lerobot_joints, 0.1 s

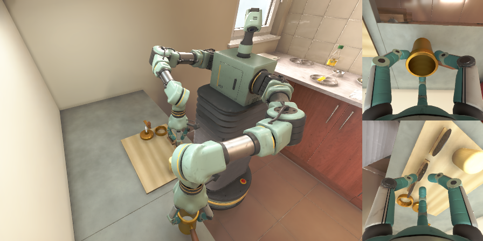R joints 104 0 -107 89 -101 89 -122, 458 76 91, -1 0 -100, 100 0 -1, 27, tips 0 -22 146, 18 11 147, -19 11 147. L joints 104 39 -110 54 -108 105 101, 619 397 134, 0 0 -100, -53 85 0, 58, tips 0 36 145, 32 -19 146, -33 -19 146. Torso joints 294. Base. Camera 770 580 668, -43 -66 -61, -85 53 2
{"right_j1.pos": 103.8, "right_j2.pos": 0.4, "right_j3.pos": -106.6, "right_j4.pos": 88.6, "right_j5.pos": -101.1, "right_j6.pos": 88.6, "right_j7.pos": -121.9, "right_grip.pos": 19, "right_thumb_x.pos": 0.0, "right_thumb_y.pos": -21.5, "right_thumb_z.pos": 146.4, "right_index_x.pos": 18.4, "right_index_y.pos": 10.7, "right_index_z.pos": 146.7, "right_middle_x.pos": -19.1, "right_middle_y.pos": 10.8, "right_middle_z.pos": 146.7, "left_j1.pos": 103.7, "left_j2.pos": 39.2, "left_j3.pos": -110.2, "left_j4.pos": 53.8, "left_j5.pos": -108.1, "left_j6.pos": 105.2, "left_j7.pos": 100.8, "left_grip.pos": 41, "left_thumb_x.pos": 0.0, "left_thumb_y.pos": 35.6, "left_thumb_z.pos": 145.2, "left_index_x.pos": 32.2, "left_index_y.pos": -19.3, "left_index_z.pos": 145.6, "left_middle_x.pos": -32.6, "left_middle_y.pos": -19.4, "left_middle_z.pos": 145.8, "t1.pos": 294.4, "forward.pos": 0.0, "left.pos": 0.0, "turn_left.pos": 0.0}

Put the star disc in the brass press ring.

{"right_j1.pos": 103.1, "right_j2.pos": 0.3, "right_j3.pos": -107.0, "right_j4.pos": 88.4, "right_j5.pos": -101.6, "right_j6.pos": 88.0, "right_j7.pos": -121.6, "right_grip.pos": 14, "right_thumb_x.pos": 0.0, "right_thumb_y.pos": -16.6, "right_thumb_z.pos": 146.4, "right_index_x.pos": 14.4, "right_index_y.pos": 7.7, "right_index_z.pos": 146.7, "right_middle_x.pos": -14.1, "right_middle_y.pos": 8.8, "right_middle_z.pos": 146.7, "left_j1.pos": 103.8, "left_j2.pos": 39.2, "left_j3.pos": -110.2, "left_j4.pos": 53.8, "left_j5.pos": -108.2, "left_j6.pos": 105.3, "left_j7.pos": 100.9, "left_grip.pos": 31, "left_thumb_x.pos": 0.0, "left_thumb_y.pos": 3.7, "left_thumb_z.pos": 131.3, "left_index_x.pos": -8.4, "left_index_y.pos": 4.6, "left_index_z.pos": 121.1, "left_middle_x.pos": 7.6, "left_middle_y.pos": 5.3, "left_middle_z.pos": 120.8, "t1.pos": 294.4, "forward.pos": 0.0, "left.pos": 0.1, "turn_left.pos": 0.0}
